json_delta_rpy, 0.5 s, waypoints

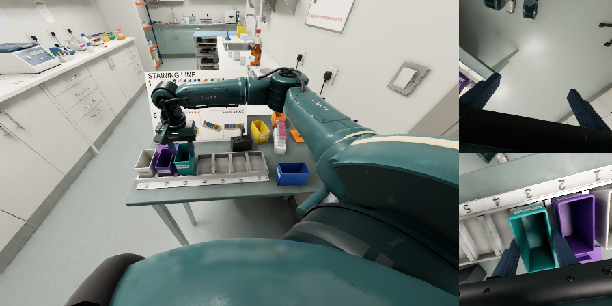R 504 -130 87, 0 0 -100, 50 86 0, 49. L 346 233 282, 0 0 -100, 0 100 0, 110. Base. Head -34 45. Camera 97 -46 467, 59 -40 -70, -57 -82 0

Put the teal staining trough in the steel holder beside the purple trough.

{"right": {"position": {"x": -0.4, "y": -0.1, "z": -19.8}, "grip": 0.39}, "left": {"position": {"x": -0.1, "y": 0.0, "z": 0.1}}}
